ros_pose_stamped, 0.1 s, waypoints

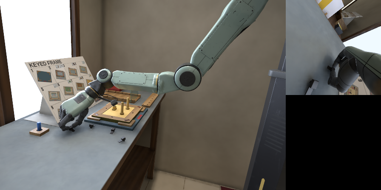R 435 589 -3, 31 27 -91, -48 87 9, 5, tips 22 38 129, 24 70 131, 8 54 75, -14 52 67. Base. Camera -338 679 374, 84 -47 -28, -47 -88 7
pose: {position: {x: 0.4354, y: 0.5887, z: -0.0032}, orientation: {x: -0.236, y: 0.949, z: 0.094, w: 0.185}}
gripper: {position: 0.0049}
thumb: {thumb_x: 0.0219, thumb_y: 0.0381, thumb_z: 0.1288}
index: {index_x: 0.0243, index_y: 0.0703, index_z: 0.1314}
middle: {middle_x: 0.0084, middle_y: 0.0539, middle_z: 0.0755}
ring: {ring_x: -0.0143, ring_y: 0.0520, ring_z: 0.0673}
base: {forward: 0.0000, left: 0.0000, turn_left: 0.000}

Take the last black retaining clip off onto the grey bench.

pose: {position: {x: 0.4348, y: 0.5891, z: -0.0031}, orientation: {x: -0.238, y: 0.949, z: 0.094, w: 0.182}}
gripper: {position: 0.0153}
thumb: {thumb_x: 0.0219, thumb_y: 0.0310, thumb_z: 0.1293}
index: {index_x: 0.0227, index_y: 0.0794, index_z: 0.1304}
middle: {middle_x: 0.0084, middle_y: 0.0529, middle_z: 0.0810}
ring: {ring_x: -0.0137, ring_y: 0.0495, ring_z: 0.0723}
